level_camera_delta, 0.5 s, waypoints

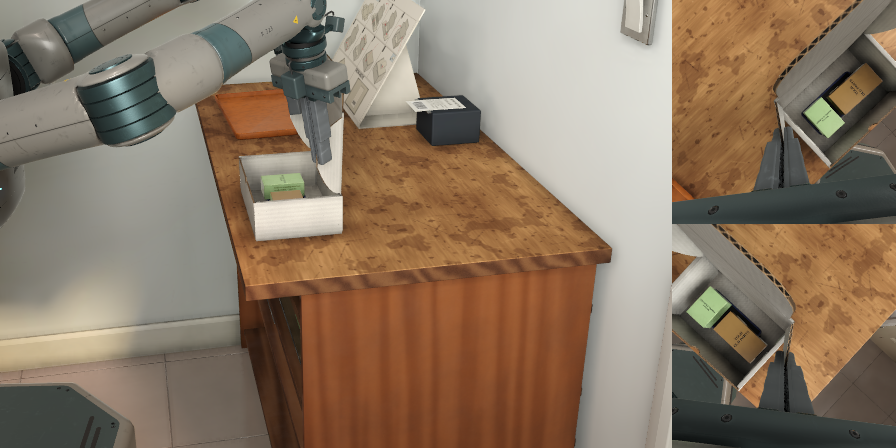R -26 527 1441, 13 98 16, 72 2 -69, 2. L -77 526 1699, 18 98 -10, -39 -2 -92, 2. Base. Camera 682, 0 41 91, 100 0 0

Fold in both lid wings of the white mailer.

R488500518498549500498 L496500479501451501498 B500500500
